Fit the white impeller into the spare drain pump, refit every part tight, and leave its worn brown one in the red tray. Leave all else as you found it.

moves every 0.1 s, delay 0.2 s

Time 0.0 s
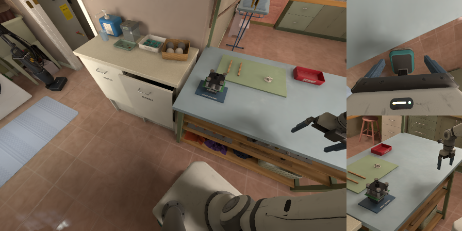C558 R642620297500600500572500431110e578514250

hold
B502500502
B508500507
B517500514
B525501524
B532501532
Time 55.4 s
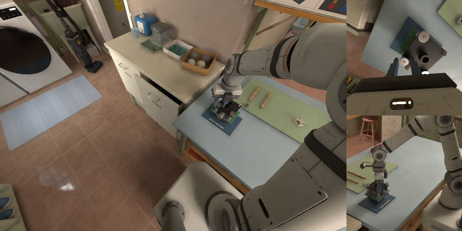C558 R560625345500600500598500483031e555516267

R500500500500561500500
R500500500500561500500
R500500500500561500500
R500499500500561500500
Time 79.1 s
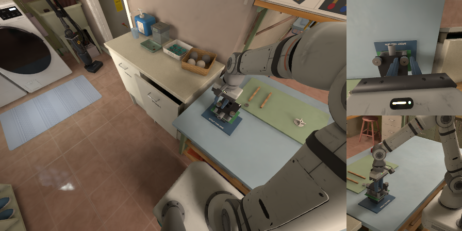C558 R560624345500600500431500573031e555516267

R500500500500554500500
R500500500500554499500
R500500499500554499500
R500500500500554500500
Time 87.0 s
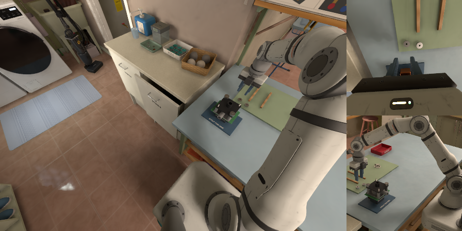C558 R598627370500600500566500425032e573531291

R471483486500547500500
R471487486500547500500
R472492488500547500500
R474495488500547500500
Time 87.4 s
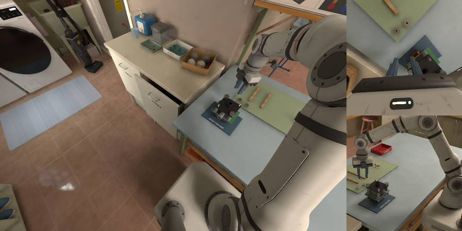C558 R587619365501600500503500400032e566524284

R478499489500547501500
R482502492500546501500
R488505495500540500500
R492506496500531500500
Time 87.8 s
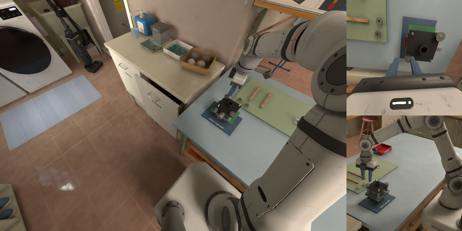C558 R576618360500600500440500420032e562521278

R496504498500518500500
hold
hold
hold
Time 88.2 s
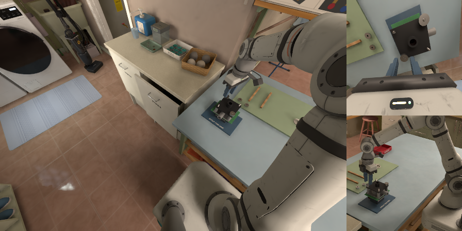C558 R573620359500600500414500448032e560520277

hold
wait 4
R500507500
R500513499
R500514499
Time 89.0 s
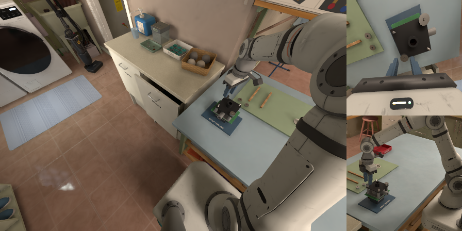C558 R574620359500600500415500448032e560520277

R500509500500500500484
R500505500
R500503500
hold
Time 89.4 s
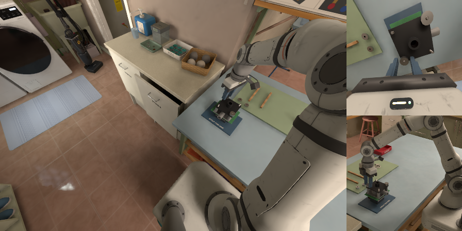C558 R574625359500600500415500448029e561521279

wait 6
R500503500500499500500
R500504500500494500500
R500505500500476500500
R500505500500456500500
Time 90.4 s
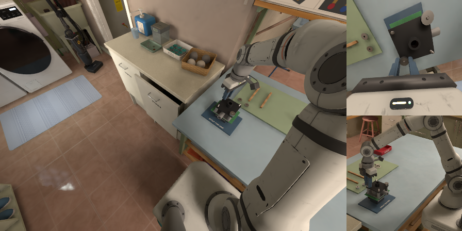C558 R574625359500600500415500447023e561521279

R500505500500446500500
R500504500500447500500
R500502500500458500500
R500500500500468500500
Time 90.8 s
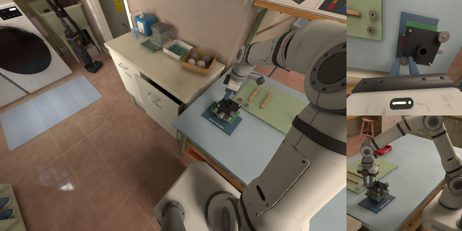C558 R574625359500600500460500408023e561521280

R500500500500462501500
R500500500500449501500
R500500500500442500500
R500500500500440500500
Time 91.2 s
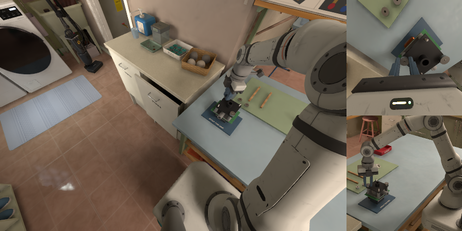C558 R574625359500600500517500401023e561521279

R500500500500440501500
R500500500500440501500
R500500500500440501500
R500499500500440501500
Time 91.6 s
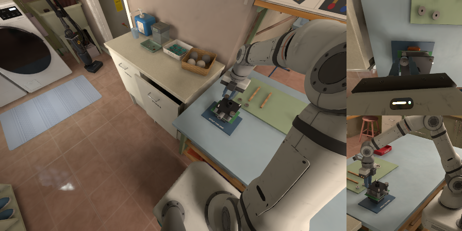C558 R574625359500600500586500449023e561521279

R500499500500440501500
R500499500500441501500
R500499500500441501500
R500499500500440501500
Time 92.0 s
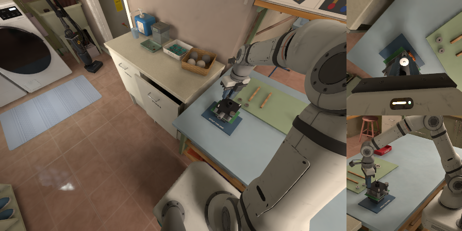C558 R574625359501600500594499533023e561521279

R500499500500440501500
R500498500499440501500
R500498500499440500500
R500498500500440500500
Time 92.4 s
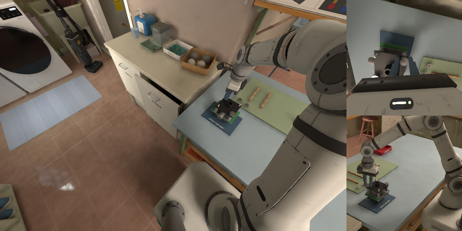C558 R573625359500600500536500593023e561521279

R500498500500440500500
R500498500500440500500
R500497500500440500500
R500497500500444500500
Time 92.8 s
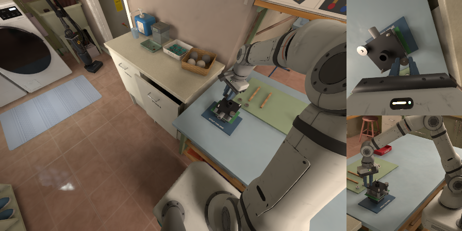C558 R573625359500600500451500587023e561521279

R500497500500464500500
hold
hold
hold
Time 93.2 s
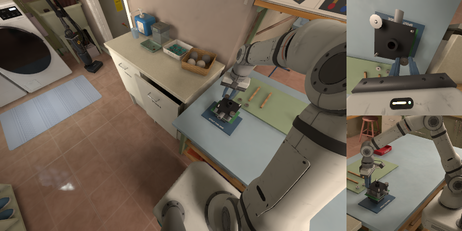C558 R573625359500600500409500541023e561521279

R500499500500499500510
R500500500500503500508
R500500500500524500500
R500501499500547500500
R500501499500558500500
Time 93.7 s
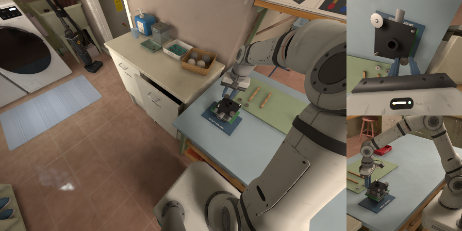C558 R573625359500600500409500542030e561521279

R500500499500561500500
R500500500500561500500
R500500500500561500500
R500500500500561500500
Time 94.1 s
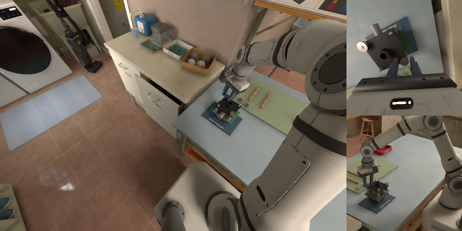C558 R574625359500600500463500593031e561521279

R500500500500561500500
R500500500500561500500
R500500500499561500500
R500499500499561500500
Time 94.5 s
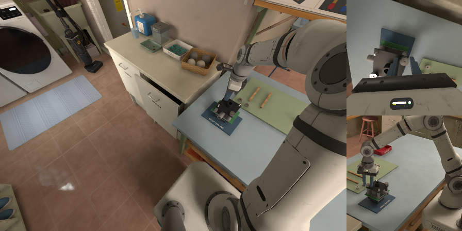C558 R574625359500600500549500587031e561521279

R500499500500561500500
R500500499500561500500
R500500499500561500500
R500500500500561500500
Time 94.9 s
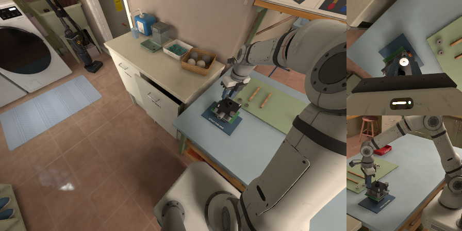C558 R574625359500600500596500528031e561521279

R500500500500561499500
R500500500500561500500
R499500500500561500500
R500500500500561500500
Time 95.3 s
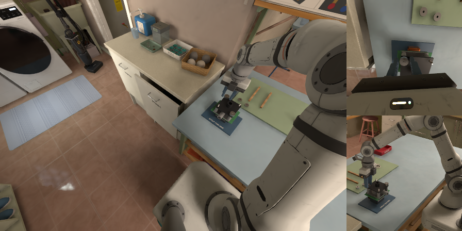C558 R574625359500600500576500435031e561521279

R500499500500561500500
R500499500500561500500
R500500500500561500500
R500500500500561500500
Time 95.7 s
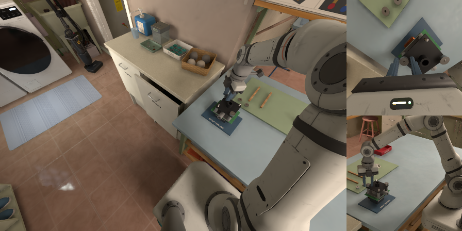C558 R574625359500600500497500400031e561521279

R500500500500561500500
R500500500500561500500
R500500500500557500489
R500500500500536500500
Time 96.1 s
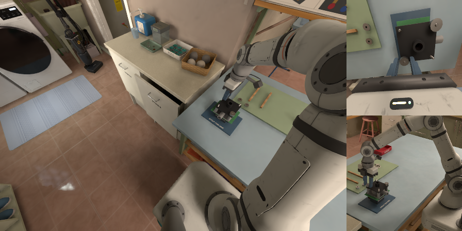C558 R574625359500600500421500439031e561521279

hold
R500499500500502500500
R500499500500496500500
R500499500500475500500
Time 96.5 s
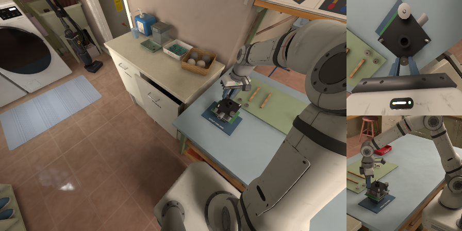C558 R574625359500600500401500489023e561521279

R500499500500453500500
R500499500500442500500
R500499500500439500500
R500499500500439500500
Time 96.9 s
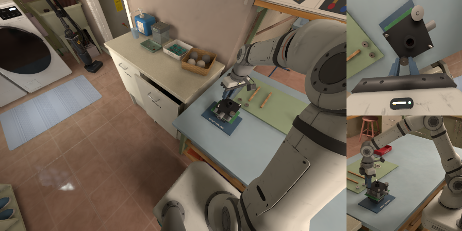C558 R573625359500600500406500466023e561521279

R500499500500439500500
R500499500500439500500
R500499500500439500500
R500499500500439501500
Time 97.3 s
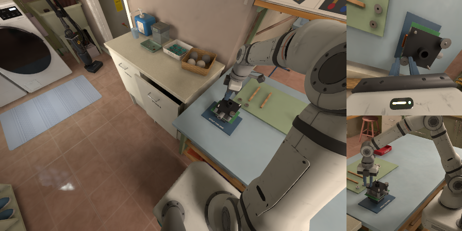C558 R573625359500600500477500403023e561521279

R500499500500439501500
R500499500500440500500
R500499500500440500500
R500499500500439500500
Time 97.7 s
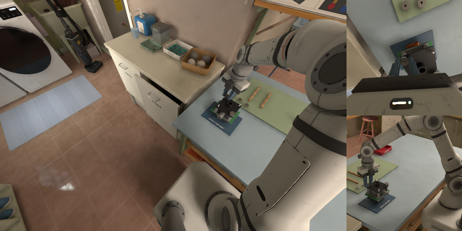C558 R573625359500600500561500421023e561521279

R500499500500439500500
R500499500500439501500
R500499500500439501500
R500498500500439501500
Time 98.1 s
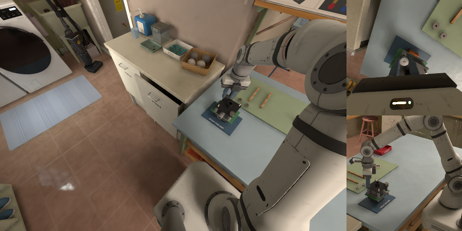C558 R573625359500600500600500496023e561521279

R500498500501439501500
R500498500501439501500
R500498500500439500500
R500498500500439500500
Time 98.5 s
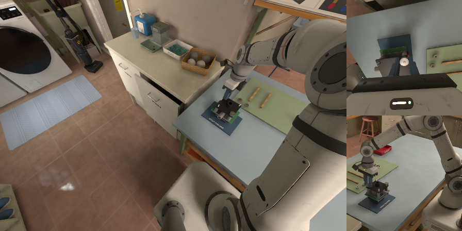C558 R574625359500600499574500567023e561521279

R500498500500439500500
R500497500500439500500
R500497500500439500500
R500497500500440501500
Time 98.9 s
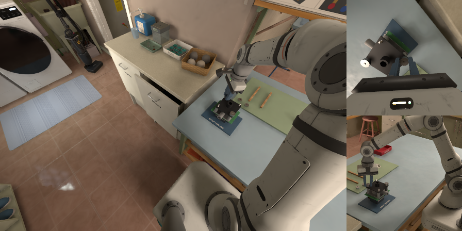C558 R574625359500600500494500600023e561521279

R500497500500444501500
R500497500500464500500
R500497500501485500500
hold
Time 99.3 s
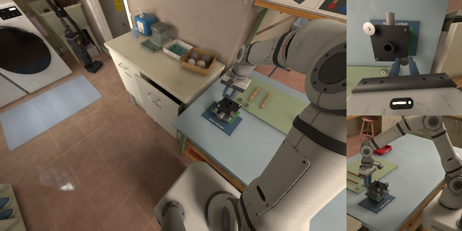C558 R573625359500600499415500552023e561521279

R500497500500500500500
hold
hold
R500498500500500500508
R500499500500503500500
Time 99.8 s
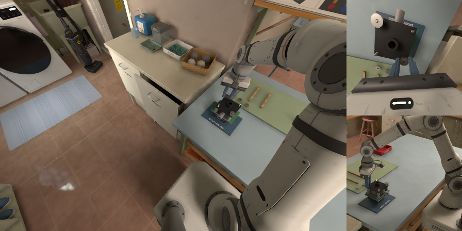C558 R573625359500600499409500540023e561521279

R500500499500524500500
R500501499500547500500
R500501499500558500500
R500500499500561499500
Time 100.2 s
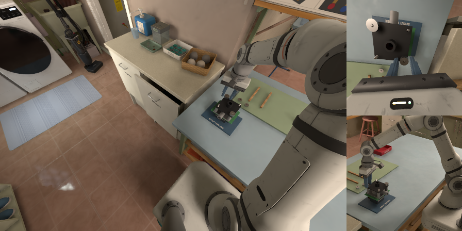C558 R574625359500600500420500560031e561521279

R500500500500561499500
R499500500500561500500
R500500500500561500500
R500500500500561500500
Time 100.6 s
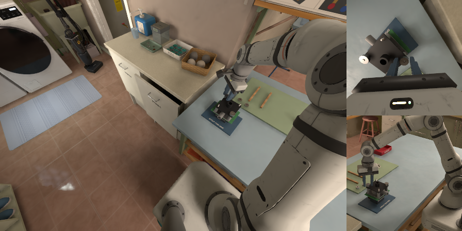C558 R574625359500600500495500600031e561521279

R500500500500561500500
R500500499500561500500
R500500500500561500500
R500500500500561500500
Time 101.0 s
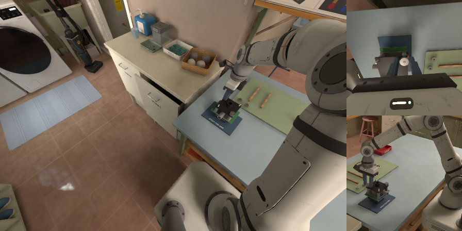C558 R573625359500600500567500574031e561521279

R500500500500561500500
R500500500500561500500
R500499500500561500500
R500499500500561500500
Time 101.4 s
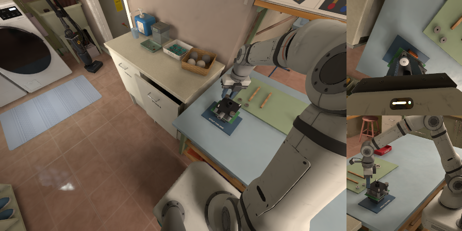C558 R574625359500600500599500484031e561521279

R500500500500561500500
R500500500500561500500
R500500500500561500500
R500500499500561500500
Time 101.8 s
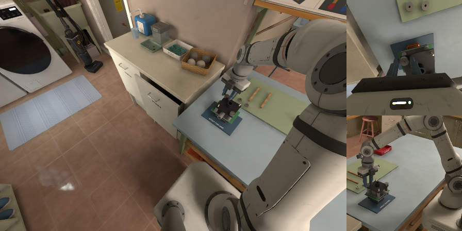C558 R574625359500600500559500420031e561521279

R500500499500561500500
R500499500500561500500
R500499500500561500500
R500500500500561500500
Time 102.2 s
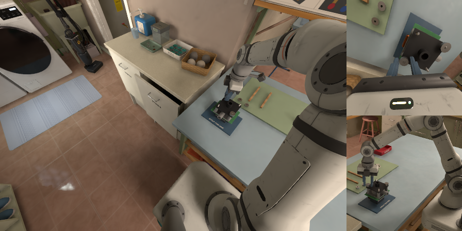C558 R574625359500600500465500406031e561521279

R500500500500561500500
R500500500500557500489
R500500500500536500500
hold
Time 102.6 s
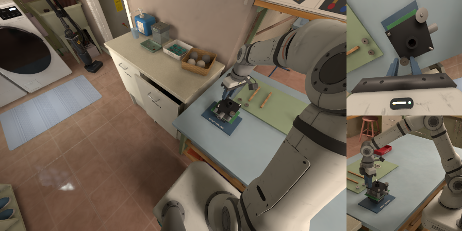C558 R574625359500600500405500468031e561521279

hold
R500500500500496499500
R500500500500476500500
R500500500500453500500
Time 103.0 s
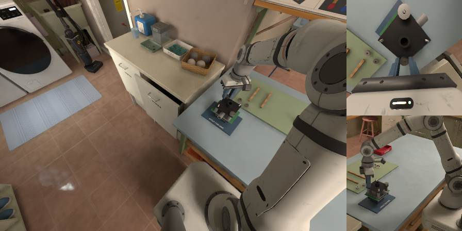C558 R574625359500600500401500488024e561521279

R500499500500441500500
R500500500500439500500
R500500500500439500500
R500499500500439500500
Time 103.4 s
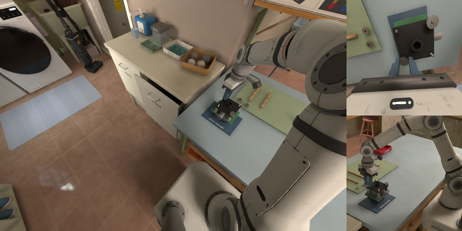C558 R573625359500600500422500437024e561521279

R500499500500439500500
R500499500500440501500
R500499500500440501500
R500500500500439501500
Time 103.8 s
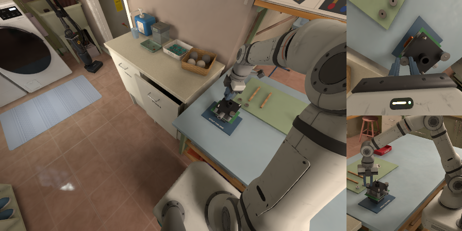C558 R574625359500600500510500401024e561521279

R500500500500439500500
R500499500500439500500
R500499500500439501500
R500499500500439501500
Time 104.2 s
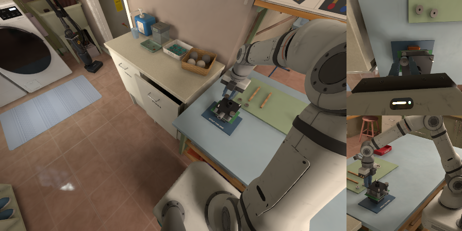C558 R574625359500600500583500444024e561521279

R500499500500439501500
R500499500500439501500
R500499500500439501500
R500498500500439501500
